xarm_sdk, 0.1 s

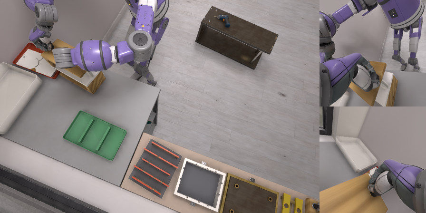R 556 -73 989, 0 0 -100, 72 -69 0, 4, tips 18 40 123, 21 57 125, 4 61 125, -13 60 122. L 491 142 987, 0 0 -100, 50 86 0, 21, tips 21 -31 124, 21 -69 126, 3 -66 125, -12 -62 121. Base. Camera 621 741 1721, -28 -22 -94, -67 74 3
right.set_servo_cartesian([555.5, -72.7, 989.1, 179.7, 0.0, 46.1])
right.set_gripper_position(37)
right.move_thumb(17.8, 39.7, 122.9)
right.move_index(21.1, 56.5, 124.6)
right.move_middle(3.7, 61.2, 125.4)
right.move_ring(-13.0, 60.3, 122.0)
left.set_servo_cartesian([490.9, 141.7, 987.2, -180.0, 0.0, 149.7])
left.set_gripper_position(187)
left.move_thumb(21.4, -31.2, 123.5)
left.move_index(20.6, -68.7, 125.7)
left.move_middle(3.0, -65.9, 124.5)
left.move_ring(-12.2, -62.4, 121.4)
base.move(0.0, 0.0, 0.0)

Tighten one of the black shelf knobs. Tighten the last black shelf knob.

right.set_servo_cartesian([553.3, -70.8, 987.8, 180.0, 0.1, 46.5])
right.set_gripper_position(60)
right.move_thumb(15.0, 35.9, 123.8)
right.move_index(21.1, 56.0, 124.5)
right.move_middle(4.0, 59.6, 124.6)
right.move_ring(-12.5, 58.3, 121.1)
left.set_servo_cartesian([489.9, 141.6, 987.2, -180.1, 0.0, 147.2])
left.set_gripper_position(53)
left.move_thumb(14.7, -57.2, 112.5)
left.move_index(20.4, -47.6, 118.6)
left.move_middle(4.0, -58.8, 121.7)
left.move_ring(-12.2, -62.4, 121.5)
